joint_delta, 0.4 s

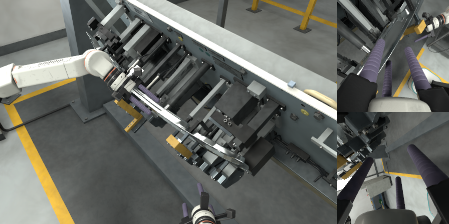R joints 110 48 57 101 113 17 10, 726 -85 943, 50 66 -56, 47 -75 -47, 89. L joints 125 55 66 86 125 60 -37, 736 207 1168, 42 -69 -59, -70 -66 28, 54. Torso joints 678. Camera 361 -378 1800, 45 57 -69, 79 -61 0

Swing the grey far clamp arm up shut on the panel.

R562563435596449482551527 L582560494580461549549556
